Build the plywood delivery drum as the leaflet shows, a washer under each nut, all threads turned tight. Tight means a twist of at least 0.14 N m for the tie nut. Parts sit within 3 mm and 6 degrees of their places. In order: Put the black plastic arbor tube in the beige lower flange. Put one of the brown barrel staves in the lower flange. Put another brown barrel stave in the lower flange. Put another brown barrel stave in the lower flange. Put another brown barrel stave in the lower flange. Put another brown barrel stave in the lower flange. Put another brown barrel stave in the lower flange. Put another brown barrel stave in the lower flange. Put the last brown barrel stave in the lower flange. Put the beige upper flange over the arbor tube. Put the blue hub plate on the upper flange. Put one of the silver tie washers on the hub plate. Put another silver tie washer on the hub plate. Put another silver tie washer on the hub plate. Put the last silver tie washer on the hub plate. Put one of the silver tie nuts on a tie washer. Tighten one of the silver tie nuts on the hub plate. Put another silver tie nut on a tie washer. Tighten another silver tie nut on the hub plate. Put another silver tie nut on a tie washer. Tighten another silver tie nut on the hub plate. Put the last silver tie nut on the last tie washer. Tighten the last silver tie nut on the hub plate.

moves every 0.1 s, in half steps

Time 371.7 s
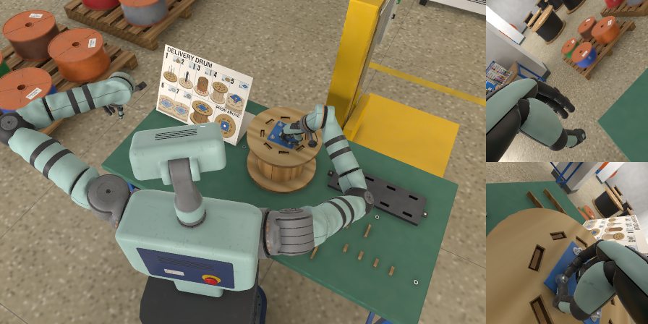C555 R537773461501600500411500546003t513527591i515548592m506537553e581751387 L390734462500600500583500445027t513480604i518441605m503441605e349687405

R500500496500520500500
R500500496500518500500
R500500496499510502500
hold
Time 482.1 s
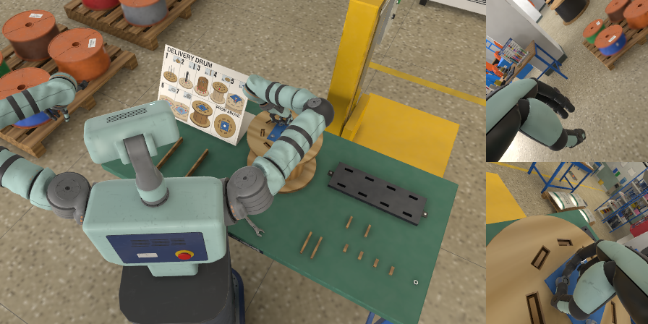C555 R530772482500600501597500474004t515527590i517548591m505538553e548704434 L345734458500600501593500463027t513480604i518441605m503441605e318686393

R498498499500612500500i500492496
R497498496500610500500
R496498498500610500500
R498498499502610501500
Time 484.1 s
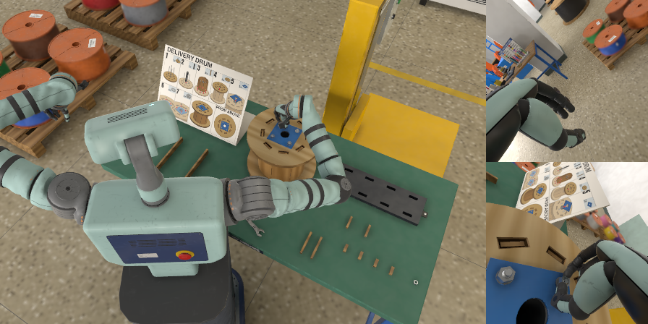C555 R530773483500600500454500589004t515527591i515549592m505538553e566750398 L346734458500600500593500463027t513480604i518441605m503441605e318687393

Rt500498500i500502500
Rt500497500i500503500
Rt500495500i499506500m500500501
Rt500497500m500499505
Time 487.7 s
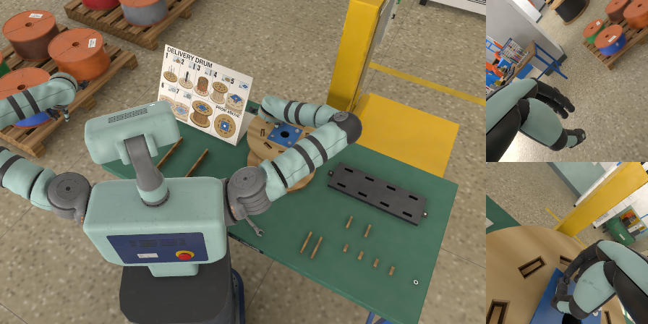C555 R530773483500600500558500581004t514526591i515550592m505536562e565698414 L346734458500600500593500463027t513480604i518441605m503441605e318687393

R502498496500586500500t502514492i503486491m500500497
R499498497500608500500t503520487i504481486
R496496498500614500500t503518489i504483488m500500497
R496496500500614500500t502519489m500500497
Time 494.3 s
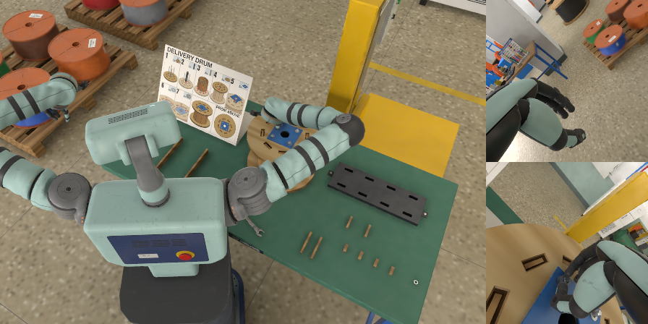C555 R530773482501600500548499588005t515527590i515552591m505536562e566698412 L346734458500600501593500463027t513480604i518441605m503441605e318687393

R502498501
R500498500500526500500
R501498498500570500500t501506496i502493496m500500499
R499498497500602500500t502514492i503486491m500500497
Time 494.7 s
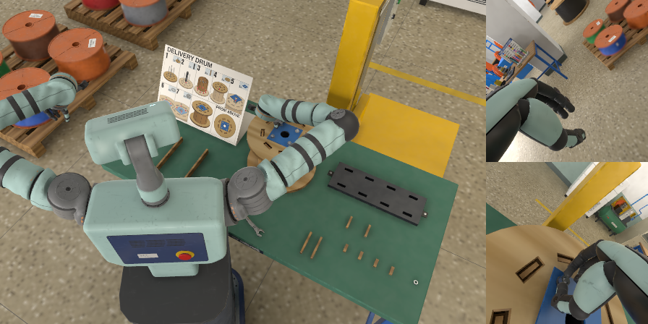C555 R530773482500600500575500566003t514527590i516549591m505536562e563698417 L346734458500600501593500463027t513480604i518441605m503441605e318687393

R499498497500614500500t503520488i504482487
R496496498500616500500t502518489i503483488m500500497
R496496498500616500500t502519489i504483488m500500497
R498498499501616498500t502517490i504483489
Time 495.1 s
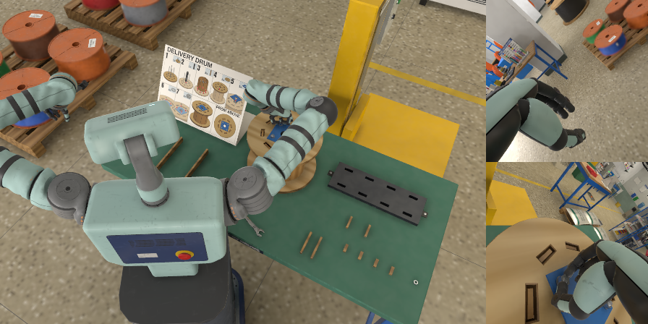C555 R530773482500600500599500485003t515528590i515549591m505536558e551700431 L345735458500600501593500463027t513480604i518441605m503441605e318687393

R498498499501618498500t502515491i503485490m500500497
R497498501500618500500t502513493i503486492
R497498501500616500500t501511494i502488493m500500497
R497498501502616501500t501510495i502489494
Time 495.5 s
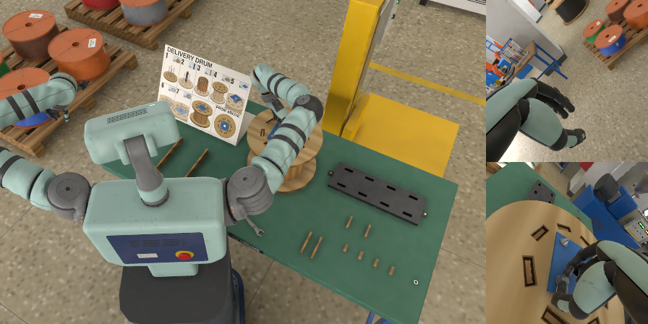C555 R529773482500600500551500414002t515528590i518549592m505536555e543706438 L345734458500600501593500463027t513480604i518441605m503441605e318687393

R499498502502618501500t501508496i501491495m500500498
R500498500500616500500t501507497i498492495m500501498e510554498
R500500500500616500500t501505497
R500500500501616503500t501505498i500492496m500501499
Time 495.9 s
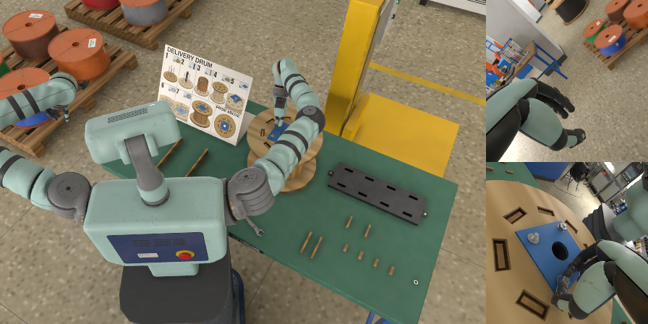C555 R529773483501600501465501406003t516528590i515550592m505537553e546716437 L346734458500600501593500463027t513480604i518441605m503441605e318687393

R500500500501616503500i501492496
R500500500499616502500t500507497i502491495
R503498499499618502500
R503498499499618502500t500508496i502491495
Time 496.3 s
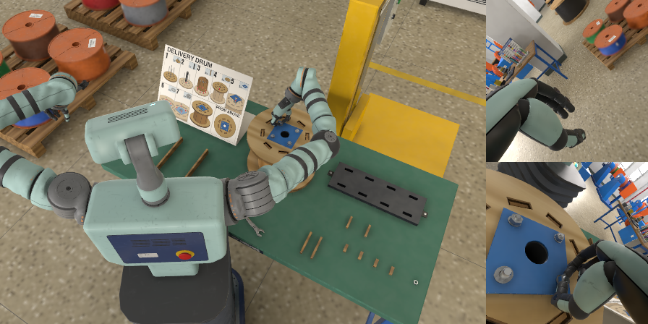C555 R529773483501600500406501467003t515528590i516549591m505538553e557730424 L346734458500600500593500463027t513480604i518441605m503441605e318687393

R501496498501618503500t500508497
R502496496501616503500e535568414
R502496496501616503500
R501496498501618503500
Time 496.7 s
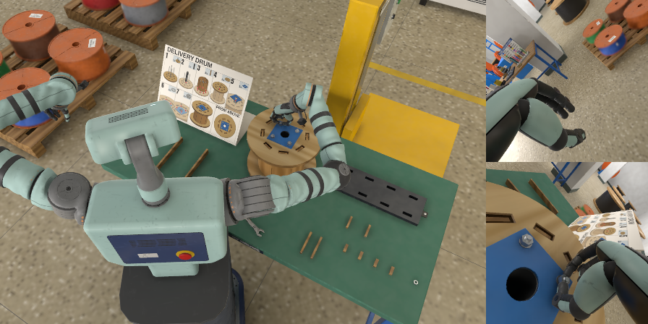C555 R530773483502600500415502552003t514528590i516548592m505538553e565744406 L346734458500600500593500463027t513480604i518441605m503441605e318687393

R501496498501618503500t502507497i501492496e505550442
R502496496503594504500t501504499i500495498
R499496497504546502500t500501500i500499500
Rt500499500i500501500
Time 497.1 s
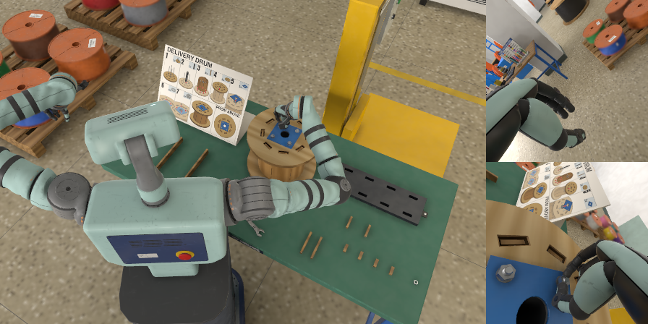C555 R530773483500600501454500589004t514527591i516549592m505538553e566751398 L346734458500600501593500463027t513480604i518441605m503441605e318687393

Rt500499499i500502499
Rt500498499i500502499
Rt500497500i500503500
Rt500494501i499506500m500499503
Rt500497500m500499506
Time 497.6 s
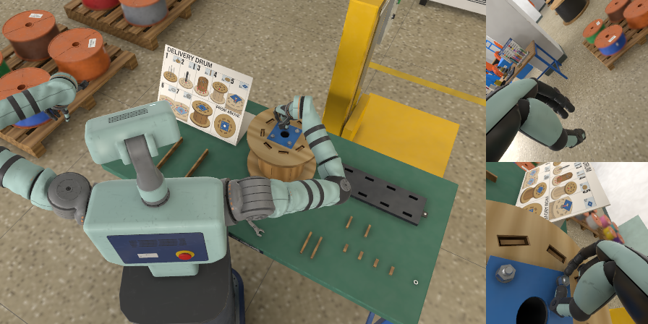C555 R530773483500600501454500589010t514523590i516553592m505537553e566751398 L346734458500600500593500463027t513480604i518441605m503441605e318687393

R501496498500498500500m500498506
R501496498500486500500i499501500m500500505
R499498497500468500500m500500504
R498498499498434499500
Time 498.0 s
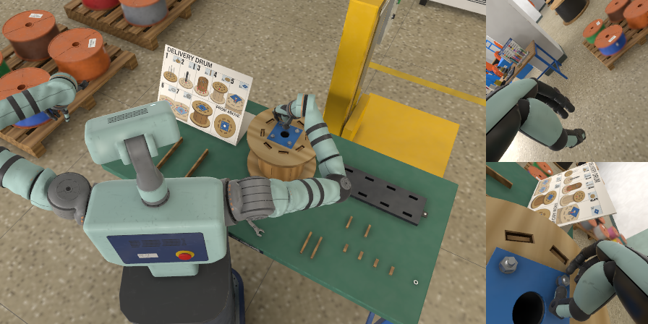C555 R530773483500600501443500582012t514522590i515556592m505536560e566750399 L346734458500600501593500463027t513480604i518441605m503441605e318687393

R498498499498404499500m500500502
R498496499500390500500
R496496498500386500500
R497496496500384500500
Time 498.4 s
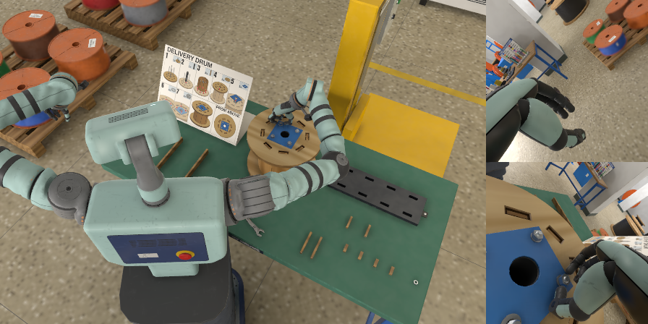C555 R530773483501600500400501505012t514522590i514556592m505536562e564739412 L346734458500600500593500463027t513480604i518441605m503441605e318687393

R497496496500384500500
R497494496500384500500
R497494496499386497500
R497494496499386497500
